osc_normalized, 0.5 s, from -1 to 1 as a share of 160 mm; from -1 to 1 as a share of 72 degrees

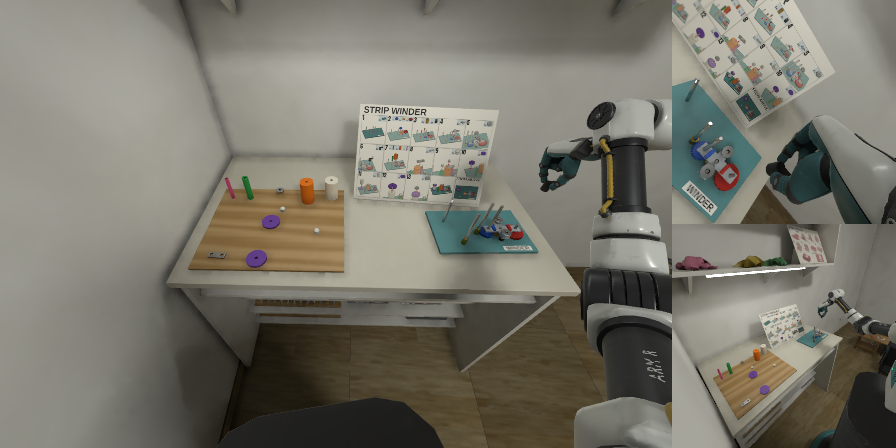R 544 -614 205, 2 -17 -98, 100 8 0, 6, tips 15 31 124, 16 59 125, 7 45 63, -10 43 56, -22 42 51. Base. Head -8 43. Camera 102 -17 598, 68 -10 -72, -14 -99 0

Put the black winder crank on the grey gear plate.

[0.000, -0.001, -0.505, 0.000, 0.000, 0.000, 1.00, 0.000, 0.000, 0.000, 0.000, 0.000, 0.000, 0.000, 0.000, 0.000, 0.000, 0.000, 0.000, 0.000, 0.000, 0.000, 0.000, 0.000, 0.000, 0.000, 0.000]
